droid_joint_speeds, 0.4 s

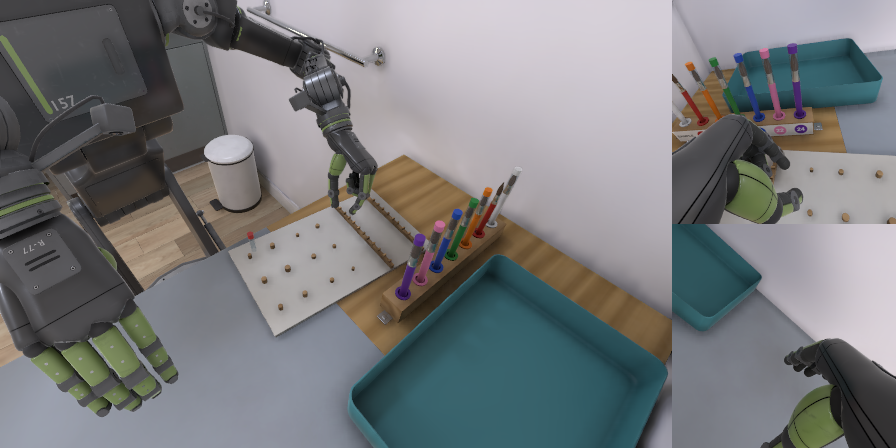R joints 73 34 -57 109 -132 99 -122, 524 -130 245, 0 0 -100, 100 0 0, 96, tips 15 -12 123, 21 106 124, 4 106 125, -13 107 122, -28 104 102. L joints 7 61 -14 127 43 -59 67, 449 255 124, 16 -44 -88, -97 -25 -5, 12, tips 15 -28 125, 15 -66 126, 6 -43 74, -10 -40 66, -22 -39 59. Torso joints 426. Base. Camera 769 -98 570, -48 49 -73, 70 71 2

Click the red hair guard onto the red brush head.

[0.00, 0.00, 0.00, 0.00, 0.00, 0.00, 0.00, 0.00, 0.000, 0.000, 0.000, 0.000, 0.000, 0.000, 0.000, 0.000, 0.000, 0.000, 0.000, 0.000, 0.000, 0.000, 0.000, 0.08, 0.07, -0.23, 0.10, 0.37, 0.17, -0.57, 0.87, 0.000, 0.000, 0.000, 0.000, 0.000, 0.000, 0.000, 0.000, 0.000, 0.000, 0.000, 0.000, 0.000, 0.000, 0.000, 0.000, 0.000, 0.000, 0.000]
